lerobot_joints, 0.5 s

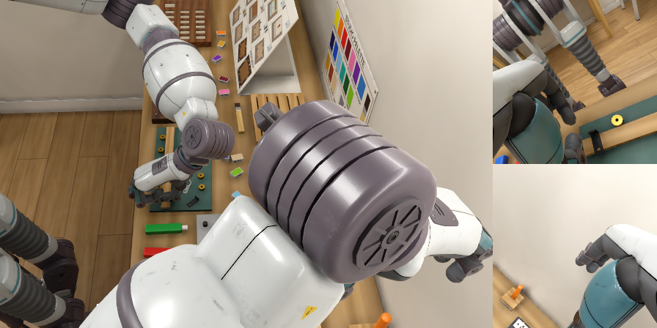R joints 26 75 20 111 76 -95 16, 518 -571 540, 0 0 -100, 100 0 0, 119, tips 21 -14 152, 30 130 154, 6 130 155. L joints 67 21 -94 103 -85 92 74, 352 -39 39, -2 0 -100, 99 -15 -2, 5, tips 24 -40 133, 27 -76 135, 9 -55 93. Torso joints 564. Base. Camera 285 -734 988, 25 60 -76, 94 -34 4
{"right_j1.pos": 25.5, "right_j2.pos": 74.6, "right_j3.pos": 19.7, "right_j4.pos": 111.3, "right_j5.pos": 76.4, "right_j6.pos": -95.2, "right_j7.pos": 15.5, "right_grip.pos": 100, "right_thumb_x.pos": 21.3, "right_thumb_y.pos": -13.6, "right_thumb_z.pos": 151.9, "right_index_x.pos": 30.0, "right_index_y.pos": 129.6, "right_index_z.pos": 153.6, "right_middle_x.pos": 5.7, "right_middle_y.pos": 130.3, "right_middle_z.pos": 154.5, "left_j1.pos": 66.6, "left_j2.pos": 21.3, "left_j3.pos": -94.1, "left_j4.pos": 102.8, "left_j5.pos": -85.1, "left_j6.pos": 92.2, "left_j7.pos": 74.5, "left_grip.pos": 4, "left_thumb_x.pos": 24.2, "left_thumb_y.pos": -40.4, "left_thumb_z.pos": 133.1, "left_index_x.pos": 26.6, "left_index_y.pos": -76.0, "left_index_z.pos": 135.2, "left_middle_x.pos": 8.9, "left_middle_y.pos": -54.6, "left_middle_z.pos": 92.6, "t1.pos": 564.4, "forward.pos": 0.0, "left.pos": 0.0, "turn_left.pos": 0.0}

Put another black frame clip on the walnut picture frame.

{"right_j1.pos": 25.5, "right_j2.pos": 74.6, "right_j3.pos": 19.8, "right_j4.pos": 111.3, "right_j5.pos": 76.4, "right_j6.pos": -95.2, "right_j7.pos": 15.5, "right_grip.pos": 100, "right_thumb_x.pos": 21.2, "right_thumb_y.pos": -13.5, "right_thumb_z.pos": 151.9, "right_index_x.pos": 30.0, "right_index_y.pos": 129.5, "right_index_z.pos": 153.6, "right_middle_x.pos": 5.7, "right_middle_y.pos": 130.2, "right_middle_z.pos": 154.5, "left_j1.pos": 69.7, "left_j2.pos": 17.7, "left_j3.pos": -98.6, "left_j4.pos": 103.0, "left_j5.pos": -87.2, "left_j6.pos": 98.8, "left_j7.pos": 61.1, "left_grip.pos": 6, "left_thumb_x.pos": 24.1, "left_thumb_y.pos": -39.7, "left_thumb_z.pos": 132.9, "left_index_x.pos": 26.6, "left_index_y.pos": -78.0, "left_index_z.pos": 135.2, "left_middle_x.pos": 8.9, "left_middle_y.pos": -54.7, "left_middle_z.pos": 92.7, "t1.pos": 564.4, "forward.pos": -0.1, "left.pos": 0.2, "turn_left.pos": 0.0}
